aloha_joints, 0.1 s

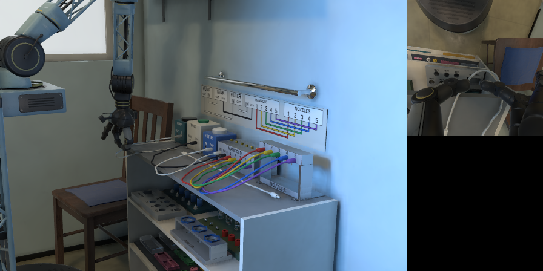R joints -5 43 9 137 132 1 147, 464 126 23, 0 12 -99, -4 99 12, 20, tips 0 -22 158, 30 124 157, 0 21 160, -30 124 157. Torso joints 537. Camera -269 -1702 491, 52 83 -21, 85 -53 0
[-0.083, 0.742, 0.152, 2.396, 2.304, 0.021, 2.566, 0.13, 0.000, -0.022, 0.158, 0.030, 0.124, 0.157, 0.000, 0.021, 0.160, -0.030, 0.124, 0.157, 0.537]

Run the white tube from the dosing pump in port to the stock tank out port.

[0.050, 0.702, 0.274, 2.351, 2.329, -0.130, 2.552, 0.09, 0.000, -0.021, 0.157, 0.030, 0.124, 0.157, 0.000, 0.018, 0.159, -0.030, 0.124, 0.158, 0.536]
